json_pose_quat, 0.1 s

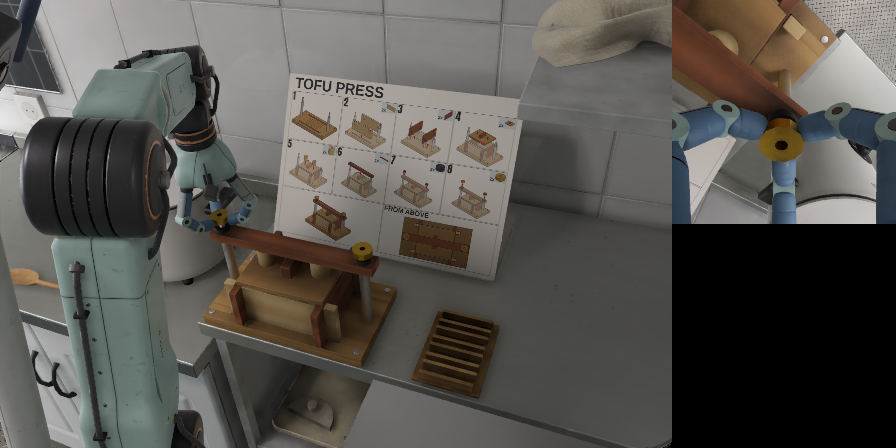R 284 212 159, 1 -3 -100, -46 89 -3, 24, tips 0 -22 132, 16 10 131, -16 9 131. Base. Camera -167 -479 774, 56 54 -63, 64 -76 -9
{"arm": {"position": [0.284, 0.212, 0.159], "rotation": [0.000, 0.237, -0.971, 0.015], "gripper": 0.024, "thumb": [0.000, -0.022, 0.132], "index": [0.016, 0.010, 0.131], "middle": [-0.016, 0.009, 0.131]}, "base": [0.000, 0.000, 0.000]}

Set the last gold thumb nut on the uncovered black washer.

{"arm": {"position": [0.283, 0.212, 0.156], "gripper": 0.009, "thumb": [0.000, -0.018, 0.129], "index": [0.012, 0.007, 0.129], "middle": [-0.011, 0.007, 0.129]}}
